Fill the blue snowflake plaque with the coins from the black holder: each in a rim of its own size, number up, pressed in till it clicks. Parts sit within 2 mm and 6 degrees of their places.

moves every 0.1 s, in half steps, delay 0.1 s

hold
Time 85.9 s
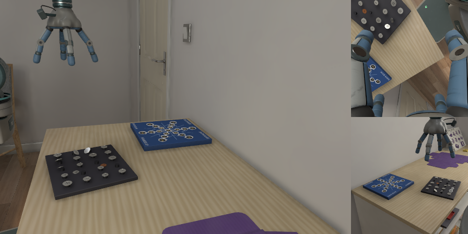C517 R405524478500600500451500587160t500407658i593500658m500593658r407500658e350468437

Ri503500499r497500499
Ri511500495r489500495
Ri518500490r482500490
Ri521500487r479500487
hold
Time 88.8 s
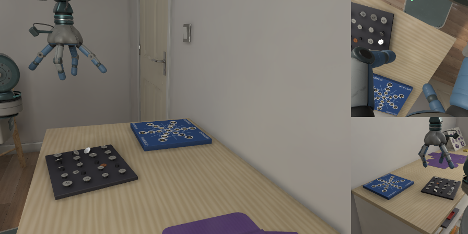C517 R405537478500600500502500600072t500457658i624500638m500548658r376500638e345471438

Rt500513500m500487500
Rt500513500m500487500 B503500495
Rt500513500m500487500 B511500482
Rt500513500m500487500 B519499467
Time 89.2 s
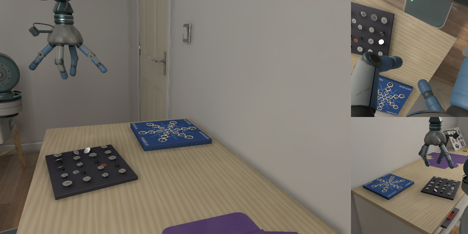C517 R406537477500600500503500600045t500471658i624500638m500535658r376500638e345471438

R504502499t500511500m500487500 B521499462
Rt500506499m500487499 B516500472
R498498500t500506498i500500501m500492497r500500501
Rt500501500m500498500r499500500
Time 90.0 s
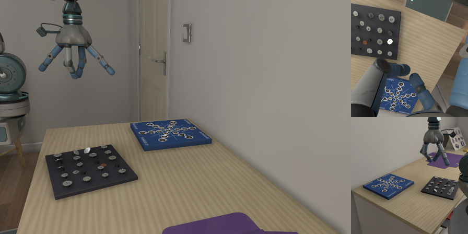C517 R415537472500600500512500599000t500491653i621500640m500509653r378500640e351471439

Rt500493504i500500501m500509505r500500501
Ri502500498m500504503r498500498
Ri502500498
hold
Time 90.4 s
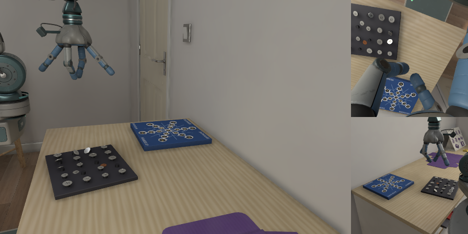C517 R415537472500600500511500599012t500485657i623500639m500516657r377500639e351471439

hold
R503506495500510500500
R510516486500522500500
R518528476500530500500
R525538465500532500500
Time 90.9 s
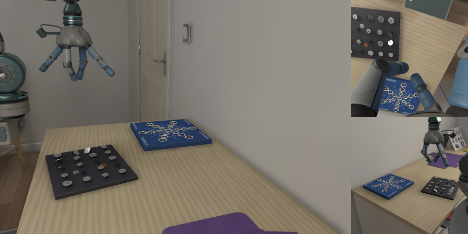C517 R416539470499600500522500598012t500485657i624500638m500516658r376500638e351470440

R533550454500532500500
R540562446500532498500
R543568440499532498500
R541568440499530498500
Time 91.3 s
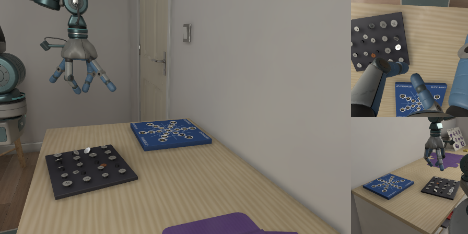C517 R422549461499600501542500591012t500485657i624500638m500516658r376500638e355469442

R543568440499530498500
R543568438499532498500
R543568438499532498500
R543568438499532498500
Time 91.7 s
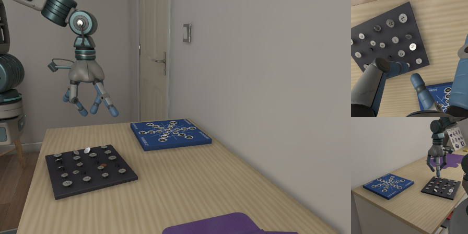C517 R431564448499600500561500579012t500485657i624500638m500516658r376500638e367467443

R543568438499532498500
R545568439499532498500
R540560446499530498500
R533550454499530498500
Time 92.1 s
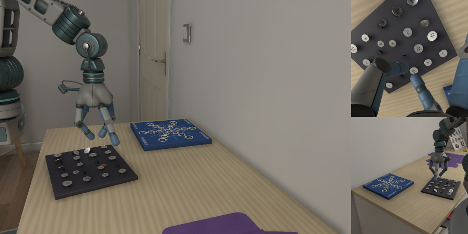C517 R441580434499600500580501560012t500485657i624500638m500516658r376500638e387471439

R524536467499524498500
R517524479499514498500
R509512490499506498500
R503504497
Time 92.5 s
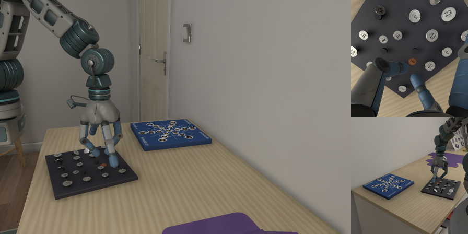C517 R446587428500600500588500548012t500485657i624500638m500516658r376500638e393474437

hold
R500500500500500500500
hold
R498508508
R494520517
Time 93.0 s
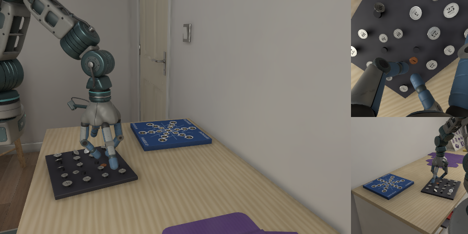C517 R446588427500600500588500547012t500485657i624500638m500516658r376500638e394474437

R494526517
R496528509
R500524502
R500518500
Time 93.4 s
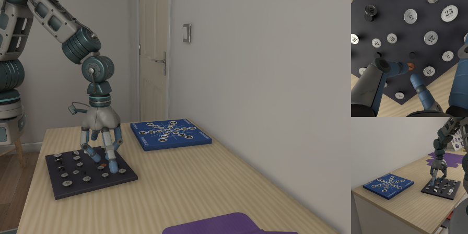C517 R445593430500600500588500547012t500485657i624500638m500516658r376500638e397475438

R500512500
R500508500
R500504500
hold
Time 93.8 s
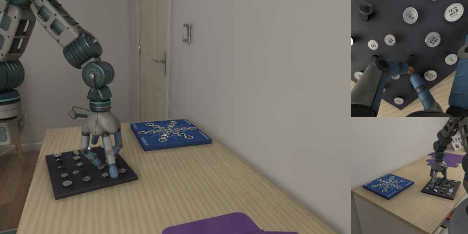C517 R445596430500600500588500547012t500485657i624500638m500516658r376500638e398476438

hold
hold
hold
Rt500505500m500495500
hold
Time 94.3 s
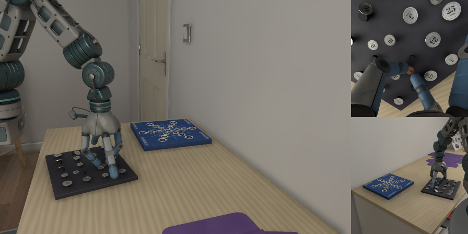C517 R445596430500600500588500547012t500485657i624500638m500516658r376500638e398476438

Rt500505500m500495500
Rt500505500m500495500
Rt500505500m500495500
Rt500503500m500497500
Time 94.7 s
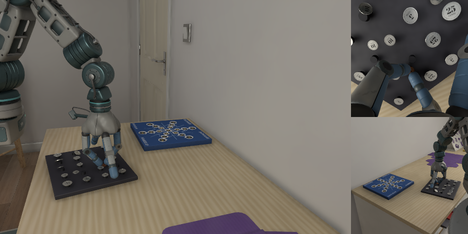C517 R445596430500600500588500547000t500491658i624500638m500510658r376500638e398476438

R500502500t500503498i499500501m500495497r501500500
Rt500506496i496500503m500490494r503500503
Rt500508495i493500506m500487492r507500506
hold
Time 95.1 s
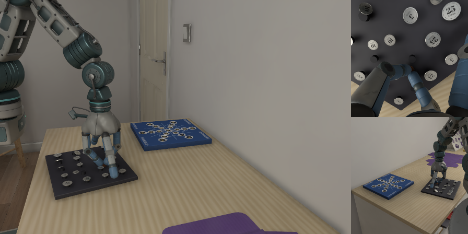C517 R445595430500600500588500547000t500491658i622500640m500510658r378500640e398476438

Ri493500505r507500505
Ri493500505r507500505
Ri493500505r507500505
Ri493500505r507500505
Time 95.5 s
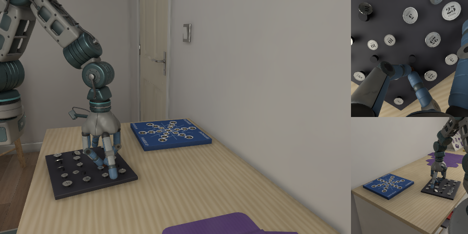C517 R445595430500600500588500547000t500491658i615500646m500509658r385500646e398476438

Ri493500505r507500505
R500496500i493500504r507500504
R500482500i493500504r507500504
R505468505i494500504
